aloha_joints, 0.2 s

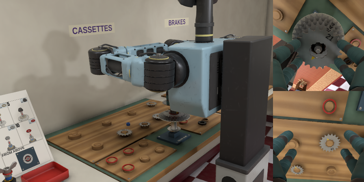R joints 92 76 -87 139 93 -93 -32, 340 -239 151, 0 0 -100, -9 100 0, 84, tips 19 -50 131, 19 50 131, -19 49 131, -19 -50 132. L joints 93 3 -84 122 -85 94 65, 238 -57 171, 1 0 -100, 58 -81 0, 59, tips 19 38 131, 19 -37 131, -19 -37 131, -19 38 131. Torso joints 723. Base. Camera -427 887 530, 66 -71 -27, -74 -67 -4
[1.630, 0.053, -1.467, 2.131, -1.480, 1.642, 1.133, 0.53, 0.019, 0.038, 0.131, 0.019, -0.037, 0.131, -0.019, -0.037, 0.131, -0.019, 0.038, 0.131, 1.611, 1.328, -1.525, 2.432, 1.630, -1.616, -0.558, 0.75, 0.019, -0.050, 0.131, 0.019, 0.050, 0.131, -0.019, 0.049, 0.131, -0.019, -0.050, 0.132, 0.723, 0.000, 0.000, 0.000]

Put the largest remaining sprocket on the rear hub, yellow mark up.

[1.604, 0.047, -1.511, 2.142, -1.521, 1.612, 1.147, 0.40, 0.019, 0.028, 0.130, 0.019, -0.023, 0.129, -0.019, -0.023, 0.129, -0.019, 0.023, 0.129, 1.611, 1.327, -1.525, 2.433, 1.630, -1.616, -0.558, 0.75, 0.019, -0.050, 0.131, 0.019, 0.050, 0.131, -0.019, 0.050, 0.131, -0.019, -0.050, 0.132, 0.723, 0.000, 0.000, 0.000]
